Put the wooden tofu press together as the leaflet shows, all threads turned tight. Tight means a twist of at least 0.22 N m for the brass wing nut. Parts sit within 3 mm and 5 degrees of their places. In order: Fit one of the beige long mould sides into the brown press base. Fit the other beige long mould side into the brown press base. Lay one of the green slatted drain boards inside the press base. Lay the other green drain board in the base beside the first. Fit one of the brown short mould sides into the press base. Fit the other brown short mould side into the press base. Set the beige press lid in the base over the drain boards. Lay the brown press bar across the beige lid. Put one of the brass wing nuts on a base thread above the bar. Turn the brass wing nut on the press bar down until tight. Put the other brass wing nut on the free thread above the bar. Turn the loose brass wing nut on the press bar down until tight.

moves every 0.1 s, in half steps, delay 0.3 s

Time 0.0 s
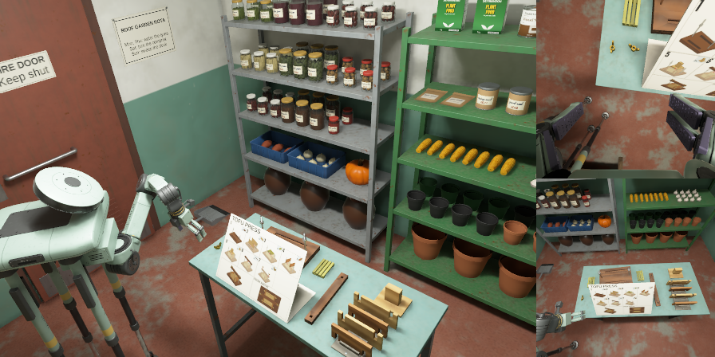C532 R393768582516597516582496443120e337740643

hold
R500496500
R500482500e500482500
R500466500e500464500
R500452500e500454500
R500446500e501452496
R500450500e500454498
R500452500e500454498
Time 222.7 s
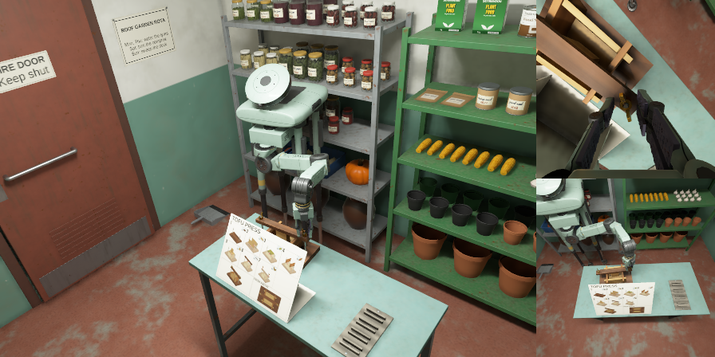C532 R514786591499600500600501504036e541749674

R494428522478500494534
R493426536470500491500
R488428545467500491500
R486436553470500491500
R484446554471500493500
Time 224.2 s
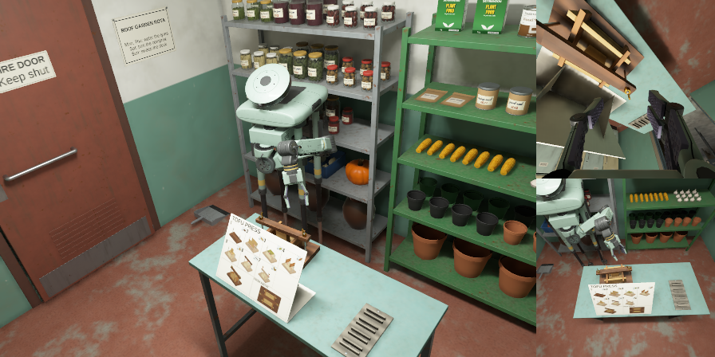C532 R509758609510592462600492505070e553738699

hold
hold
hold
hold
hold
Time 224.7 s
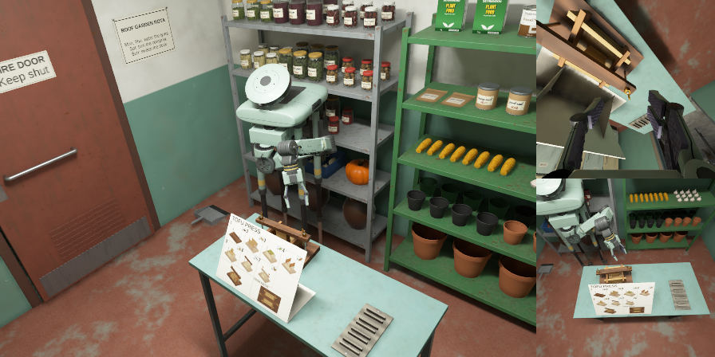C532 R509758609509592462600492505070e553737699

hold
hold
hold
hold
hold
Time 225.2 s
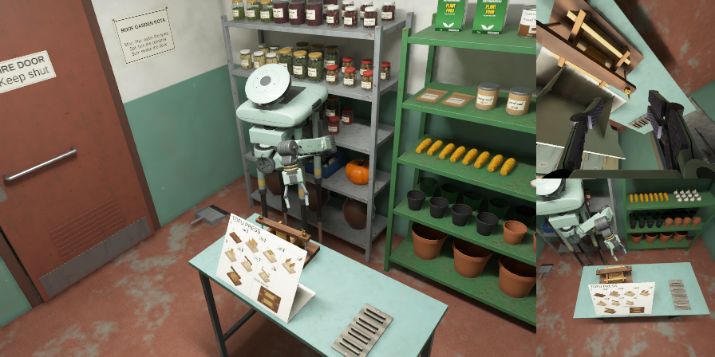C532 R509758609509592462600492505070e553737699

done
